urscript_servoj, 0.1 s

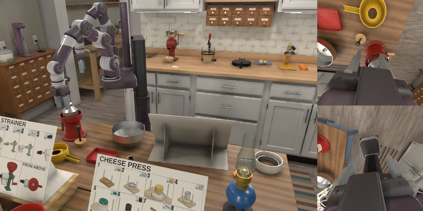R joints -34 0 7 134 0 39 33, 283 -36 1105, 0 0 -100, 0 -100 0, 94. L joints 47 19 27 91 1 44 10, 341 489 1036, -1 -2 -100, 84 -54 0, 52. Torso joints 781. Base. Camera 17 1818 1588, -15 -90 -40, -99 17 -1
servoj([-0.5859, 0.0067, 0.1142, 2.3316, 0.0079, 0.6773, 0.5797]) # right
rq_move(0) # right
servoj([0.8229, 0.3307, 0.4644, 1.5957, 0.0097, 0.7612, 0.1713]) # left
rq_move(115) # left
set_torso([0.781])
set_base([0.000, 0.000, 0.0000])

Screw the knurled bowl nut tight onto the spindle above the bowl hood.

servoj([-0.5859, 0.0074, 0.1142, 2.3310, 0.0068, 0.6780, 0.5807]) # right
servoj([0.9191, 0.4278, 0.4576, 1.5111, 0.0012, 0.7452, 0.2514]) # left
